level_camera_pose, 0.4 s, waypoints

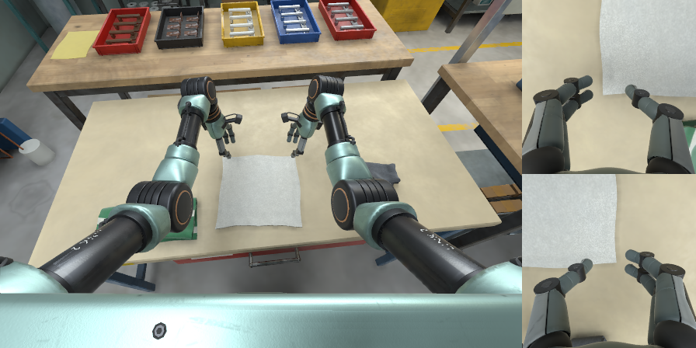R 108 628 501, -25 97 -1, 0 1 100, 46, tips 0 -32 145, 12 31 146, -12 31 146. L -113 629 498, 21 98 0, 0 0 -100, 46, tips 0 32 146, 12 -31 147, -12 -31 147. Base. Head 0 58. Camera 1509, 0 85 53, 100 0 0
R527657375475597499500501600046t500500500i500500500m500500500 L472657375521598500500500400046t500500500i500500500m500500500 B500500500 E500500

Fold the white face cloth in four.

R526657375476597499500501600046 L471658375522598500500500400046 B500502500
